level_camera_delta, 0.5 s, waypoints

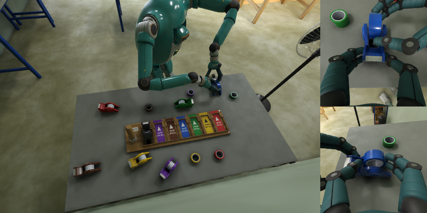R 422 817 648, 85 50 13, 15 1 -99, 53, tips 0 -36 145, 12 34 146, -12 35 146. L 424 841 712, 10 73 -68, -99 0 -15, 38, tips 0 28 145, 12 -27 146, -12 -27 146. Base. Camera 879, 2 87 50, 100 -3 0

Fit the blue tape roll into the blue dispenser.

R506472496500500500488t500506500i500495500m500495500 L499502501500500500486t500476491i500519494m500519494 B500500500
